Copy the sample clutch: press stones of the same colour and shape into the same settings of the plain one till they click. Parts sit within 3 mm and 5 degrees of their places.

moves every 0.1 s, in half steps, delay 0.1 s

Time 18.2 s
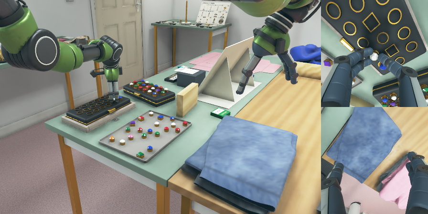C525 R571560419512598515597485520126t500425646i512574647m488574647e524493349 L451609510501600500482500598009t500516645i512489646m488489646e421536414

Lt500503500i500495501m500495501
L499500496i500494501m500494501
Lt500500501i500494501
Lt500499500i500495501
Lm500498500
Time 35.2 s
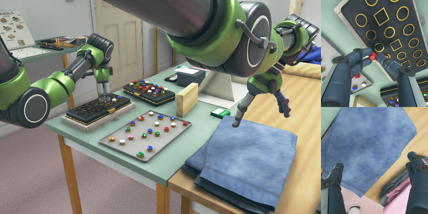C525 R571586419512598515597485520126t500425646i512574647m488574647e524518349 L444605495501600500474500597007t500511645i512487647m488488646e415567399

hold
hold
hold
L498506498
L498514500
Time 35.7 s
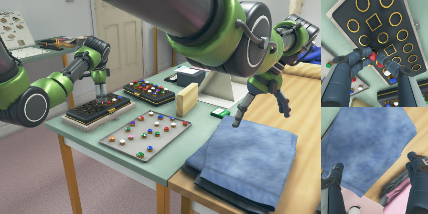C525 R571585419512598515597485520126t500425646i512574647m488574647e524518349 L441607496500600500474500596007t500511645i512487647m488488646e414567400

L498518500
L500514498t500494498i500507498m500505498
Lt500498499i500502499m500502499
Lt500501500i500499500m500499500
Lt500502500i500497500m500498500
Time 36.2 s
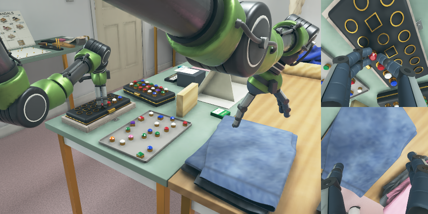C525 R571585419512598515597485520126t500425646i512574647m488574647e524518349 L441609496500600501474500596008t500513645i512487646m488488646e414567400

Lt500502499i500496500m500496500
Lt500503499i500494500m500495500
L498500498t500505500i500494501m500493501
Li500497500m500492501
Li500500501m500496501
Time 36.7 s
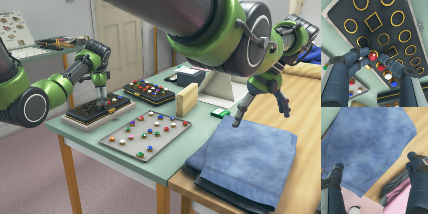C525 R571586419512598515597485520126t500425646i512574647m488574647e524518349 L441610496500600500474500596019t500518645i512481646m488481646e414567399

Lm500500501
L498494498m500502500
L498474498
L501454494498500500500
L505454478488502498500i500500499
L510472461478502495500
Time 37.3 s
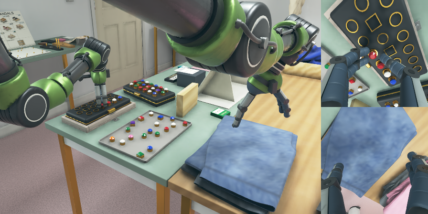C525 R571586419512598515597485520126t500425646i512574647m488574647e524518349 L441607496500600500474500596020t500519645i512482647m488481647e414567400

L507498465478500495500
L505516478
L500530490
L498534491
L498530489
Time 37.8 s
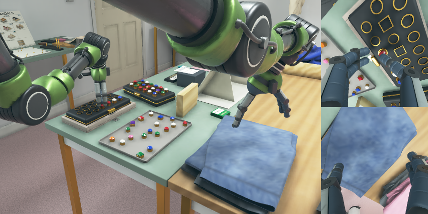C525 R571586419512598515597485521126t500425646i512574647m488574647e524518349 L442605492502599490474510596019t500518645i512482646m488481647e415566401

L498528489t500503502
L498526489t500504502
Lt500504503
Lt500505503
hold
L498512489t500506504
L499490494t500507504
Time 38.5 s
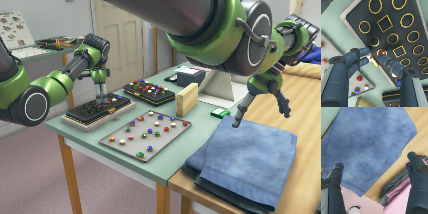C525 R571585418512598515597485520126t500425646i512574647m488574647e525517349 L442606492502600492474508596018t500517643i512482646m488481647e414567401

L512480484t500507504
L535482469498500500500
L563488444502500500500t500502501
L584496422506500501500t500497498
L597506410510500502500
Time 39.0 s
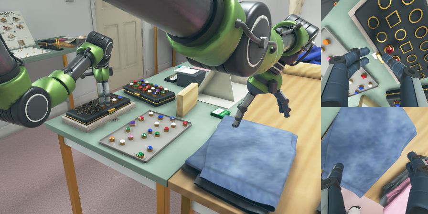C525 R571586419512598515597485520126t500425646i512574647m488574647e524518349 L447604488502600490474510596025t500524648i512482646m488481647e415567399

L600514404510500502500t500497498
L591528415510500502500
L574544430508500502500
L551554451508500502500
L528550471
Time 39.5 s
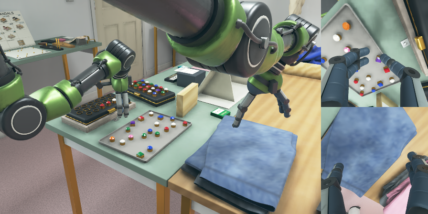C525 R571585419512598515597485520126t500425646i512574647m488574647e524518349 L466608470500600497474503596021t500520645i512482646m488481647e416569389

L513534486504500499500
L503518495
hold
hold
hold
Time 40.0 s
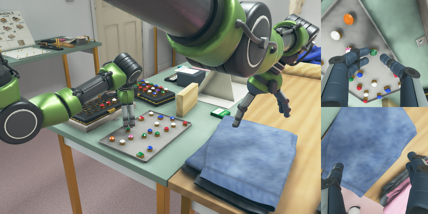C525 R571585419512598515597485521126t500425646i512574647m488574647e524518349 L470615467500600500474500596021t500520645i512482646m488481647e415569387

L498514498
L498528498t500496500i500503500m500504500
L498532498t500495500i500504500m500505500
L498524498m500505500
Lt500495500i500504500m500505500
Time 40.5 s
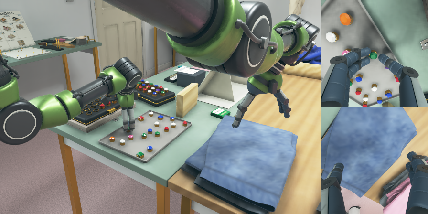C525 R571585419512598515597485520126t500425646i512574647m488574647e524518349 L470619467500600500474500596014t500516645i512484646m488485647e415569387

Lt500495500i500504500m500505500
Lt500500501i500504500m500502500
L500496498t500498499i500501500m500502499
L498480498t500492496i500504498m500506497
L496458501t500487494i500507497m500509496
L481430510t500487494i500509496m500510496
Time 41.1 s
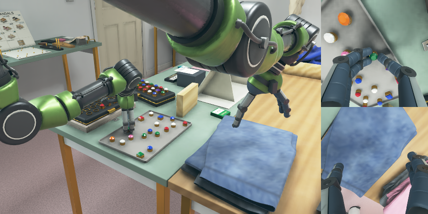C525 R571586419512598515597485520126t500425646i512574647m488574647e524518349 L470619467500600500474500596008t500513645i512487646m488488646e415569387

L462416525
L431424545t500490496i500510496
L405442562
L384466574
L377484579
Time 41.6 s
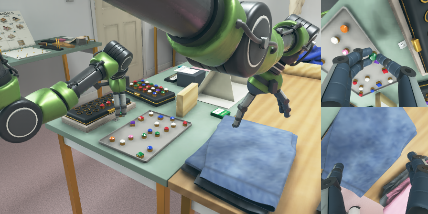C525 R571585419512598515597485520126t500425646i512574647m488574647e524518349 L458605475501600500474500596006t500512644i512487646m488489646e413569389

L386496574
L403502563
L432510543
L456516525
L480514510
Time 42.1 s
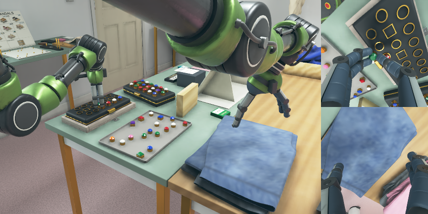C525 R571586419512598515597485520126t500425646i512574647m488574647e524518349 L439605488501600500474500596006t500512644i512487646m488489646e412569393

hold
hold
L498498498
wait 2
L498506498
L500514498
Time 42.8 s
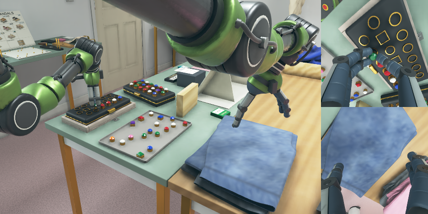C525 R571586419512598515597485520126t500425646i512574647m488574647e524518349 L436607489500600500474500596006t500512644i512487646m488489646e411569393

L500518498
L500514498t500492497i500508497m500507497
Lt500497499i500503499m500502499
L498500498t500501500i500499500m500499500
Lt500502500i500498500m500498500
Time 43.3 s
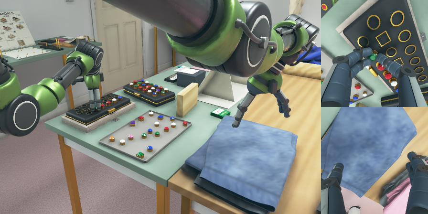C525 R571585419512598515597485520126t500425646i512574647m488574647e524518349 L436609489500600500474500597007t500513645i512487646m488488646e411569392

Lt500503499i500496500m500496500
Lt500503499i500495500m500496500
Lt500503500m500496501
Li500498500m500496501
Lm500496501
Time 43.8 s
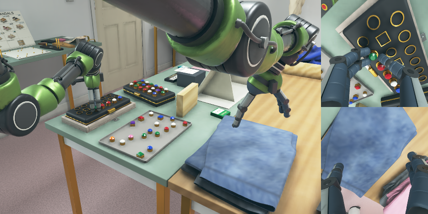C525 R571585419512598515597485520126t500425646i512574647m488574647e524518349 L436609490500600500474500596016t500517644i512482646m488485646e411569392

hold
L500494498t500501500
L500474498t500502501
L501452494498500500500
L505454478488500498500
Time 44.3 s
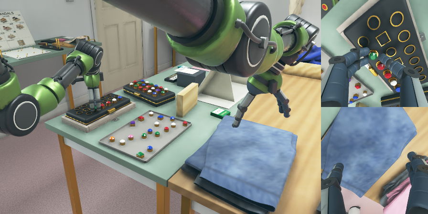C525 R571586419512598515597485521126t500425646i512574647m488574647e524518349 L436606489500600500474500596019t500519645i512482646m488482647e411569393

L508472463478502495500
L507500465480502496500i500500501
L505518478
L500530488494500499500
L498534491
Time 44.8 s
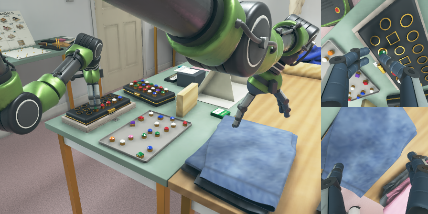C525 R571585419512598515597485521126t500425646i512574647m488574647e524518349 L437605485502600490475510596019t500518645i512482647m488482647e411568394

L498530491
L498528491498500500500t500503501
Lt500504502
Lt500505503
L498524489t500506504
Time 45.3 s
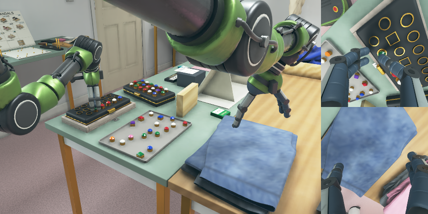C525 R571585418512598515597485521126t500425646i512574647m488574647e525517349 L437606485503600492474508596016t500516643i512482647m488482647e411568393

Lt500507504
L498512489t500508504
L499490494t500509504
L514480501t500509504
L540480513498500500500
L573486521t500503501
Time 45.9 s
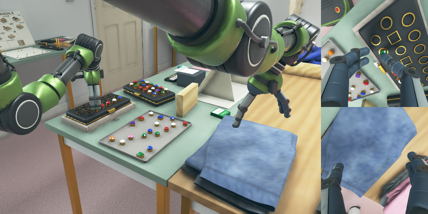C525 R571586419512598515597485520126t500425646i512574647m488574647e525517349 L440604485503599490475510596025t500524647i512482647m488482647e412568395

L601492527504500501500t500497499
L617496528506500501500t500495498
L624498530508500502500
L626500532508500502500
L626502532508500502500
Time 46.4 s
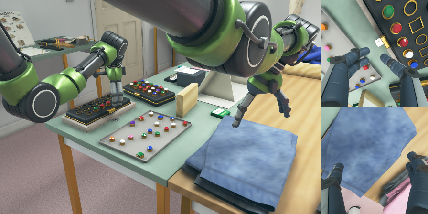C525 R571585419512598515597485520126t500425646i512574647m488574647e524518349 L463604492501600494474507596021t500520646i512482647m488482647e422564405

L626506532
L624512532508500500500
L609526527
L584544520508500500500
L555552511506500501500
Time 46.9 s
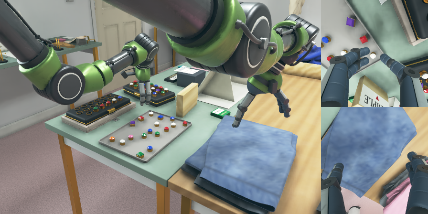C525 R571586419512598515597485520126t500425646i512574647m488574647e524518349 L485607498500600497474503597021t500520646i512482647m488482647e434557414

R497498495 L528548504
L510532500
L502516498502500498500
L500504498
hold
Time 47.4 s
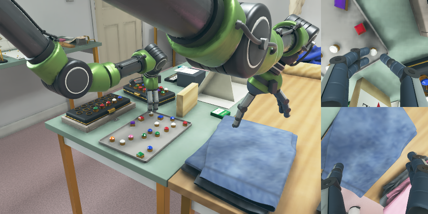C525 R571586419512598515597485521126t500425646i512574647m488574647e524518349 L490615499500600500474500597021t500520646i512482647m488482647e439554416

hold
L498514498
L497528495t500495500i500505500m500504500
L497532495t500494500i500506500m500505500
L498522498t500494500i500506500m500505500
